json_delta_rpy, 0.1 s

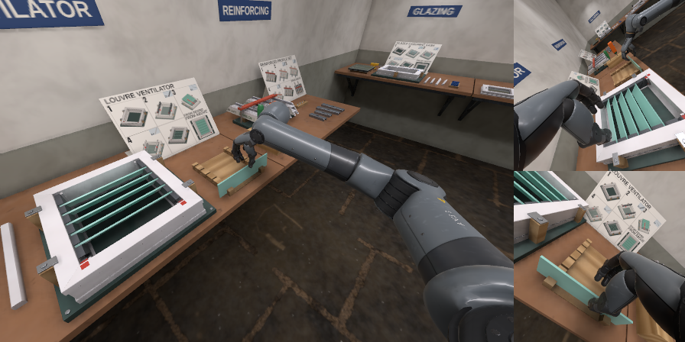R 695 -94 82, 2 1 -100, 80 60 2, 35, tips 17 21 124, 26 72 124, 6 72 125, -13 40 66. L 526 454 297, 12 -10 -99, -71 69 -16, 42, tips 17 -17 123, 26 -76 124, 6 -76 125, -13 -40 67. Base. Camera 134 -18 499, 76 -16 -63, -21 -98 0

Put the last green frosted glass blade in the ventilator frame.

{"right": {"position": {"x": 0.2, "y": 1.0, "z": -5.0}, "rotation": {"roll": 0.0, "pitch": 0.0, "yaw": -0.5}, "grip": 0.21, "index": {"index_x": -1.0, "index_y": -6.0, "index_z": 0.0}, "middle": {"middle_x": 0.0, "middle_y": -6.0, "middle_z": 0.0}}}
